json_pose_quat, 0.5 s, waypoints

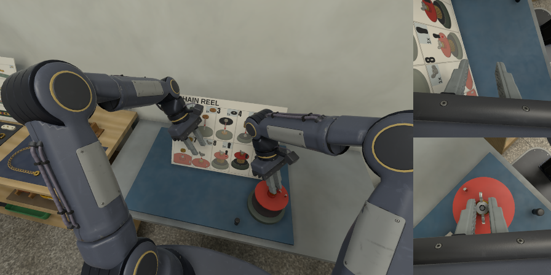R 393 -100 159, -29 -41 -87, -82 58 0, 17. L 451 176 192, -13 -49 -86, -96 26 0, 38. Base. Camera 48 24 728, 63 19 -75, 29 -96 0
{"right": {"position": [0.393, -0.100, 0.159], "rotation": [0.230, 0.444, -0.858, 0.117], "gripper": 0.017}, "left": {"position": [0.451, 0.176, 0.192], "rotation": [0.207, 0.586, -0.767, 0.158], "gripper": 0.038}, "base": [0.000, 0.000, 0.000]}

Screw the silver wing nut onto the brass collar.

{"right": {"position": [0.393, -0.100, 0.154], "rotation": [0.233, 0.433, -0.863, 0.115], "gripper": 0.000}, "left": {"position": [0.451, 0.177, 0.191], "rotation": [0.206, 0.586, -0.768, 0.159]}, "base": [0.000, 0.000, 0.001]}
